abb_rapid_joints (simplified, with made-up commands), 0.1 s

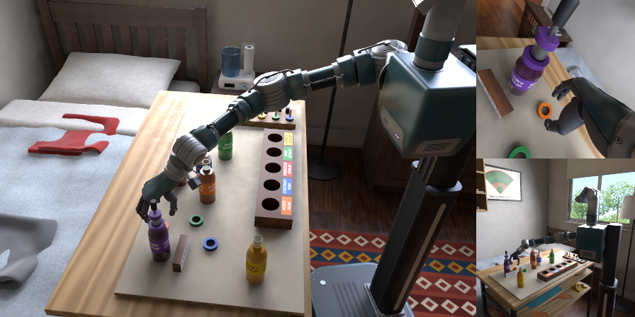R joints 72 11 -84 51 54 -49 35, 736 20 70, 0 0 -100, 97 25 0, 50, tips 15 14 124, 24 80 125, 6 79 125, -10 40 66, -22 39 59. Torso joints 719. Base. Camera 630 845 934, -11 -77 -63, -99 13 2
MoveAbsJ [72.0,10.6,-83.5,50.6,53.9,-48.9,34.9], v10, fine, tool0;
g_MoveTo 50.5;
Set_thumb [14.9,14.0,124.1];
Set_index [24.0,79.6,124.9];
Set_middle [6.2,79.4,125.5];
Set_ring [-10.2,40.3,65.9];
Set_little [-21.6,39.3,59.4];
Set_torso [718.7];
Set_base [0.0,0.0,0.0];

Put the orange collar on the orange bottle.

MoveAbsJ [70.8,9.7,-83.6,48.5,53.4,-47.3,34.3], v100, fine, tool0;
g_MoveTo 50.7;
Set_thumb [14.9,13.9,124.1];
Set_index [24.0,79.8,125.0];
Set_middle [6.1,78.7,125.4];
Set_ring [-10.2,40.4,65.5];
Set_little [-21.5,39.6,59.5];
Set_base [0.2,0.0,0.0];
